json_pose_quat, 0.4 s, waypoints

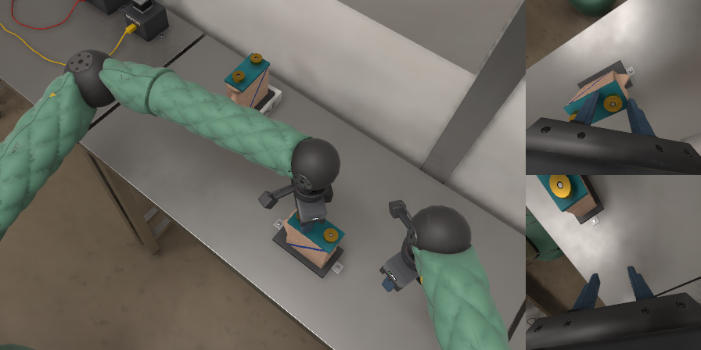R 705 -367 1030, 0 0 -100, 96 -28 0, 50. L 703 -143 993, 0 0 -100, 66 75 0, 49. Camera 331 -326 1879, 38 30 -87, 64 -77 2
{"right": {"position": [0.705, -0.367, 1.030], "rotation": [0.001, 0.799, 0.601, 0.001], "gripper": 0.050}, "left": {"position": [0.703, -0.143, 0.993], "rotation": [0.000, 0.352, 0.936, -0.001], "gripper": 0.049}}

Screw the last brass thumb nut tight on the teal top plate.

{"right": {"position": [0.706, -0.367, 1.030], "rotation": [0.001, 0.799, 0.602, 0.001]}, "left": {"position": [0.705, -0.113, 1.034]}}
